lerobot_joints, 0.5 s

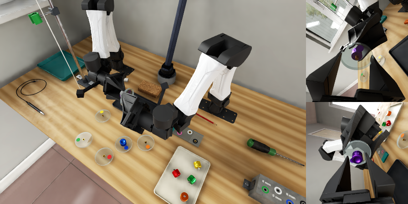R joints 27 5 151 -66 27 -113, 342 -5 187, 0 100 0, 40 0 -92, 40. L joints 19 15 136 -58 20 113, 339 19 187, 2 -100 -2, -42 1 -91, 69. Camera 618 311 634, -53 -35 -77, -54 84 -1
{"right_j1.pos": 27.1, "right_j2.pos": 5.2, "right_j3.pos": 150.8, "right_j4.pos": -66.3, "right_j5.pos": 26.9, "right_j6.pos": -113.3, "right_grip.pos": 53, "left_j1.pos": 19.2, "left_j2.pos": 15.1, "left_j3.pos": 135.9, "left_j4.pos": -58.3, "left_j5.pos": 20.4, "left_j6.pos": 112.5, "left_grip.pos": 92}

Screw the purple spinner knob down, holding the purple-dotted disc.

{"right_j1.pos": 27.2, "right_j2.pos": -1.0, "right_j3.pos": 147.1, "right_j4.pos": -56.8, "right_j5.pos": 26.9, "right_j6.pos": -68.0, "right_grip.pos": 28, "left_j1.pos": 18.9, "left_j2.pos": 10.0, "left_j3.pos": 133.0, "left_j4.pos": -50.9, "left_j5.pos": 20.5, "left_j6.pos": 68.8, "left_grip.pos": 78}
